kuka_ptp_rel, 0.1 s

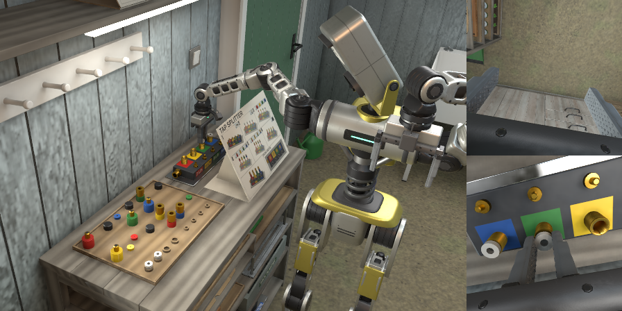R joints 87 142 -117 67 104 -65 10, -141 -683 907, 0 0 -100, 100 3 0, 21. L joints 152 27 -121 89 -38 97 -131, 381 135 1311, 0 0 -100, 0 100 0, 110. Torso joints 477. Base. Camera 1351 193 1857, -77 -38 -51, -47 88 6

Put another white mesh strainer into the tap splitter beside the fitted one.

R: PTP_REL {A1 0.17, A2 -0.08, A3 -0.16, A4 -0.13, A5 -0.04, A6 0.08, A7 -0.03}
R: GRIP(16.8)
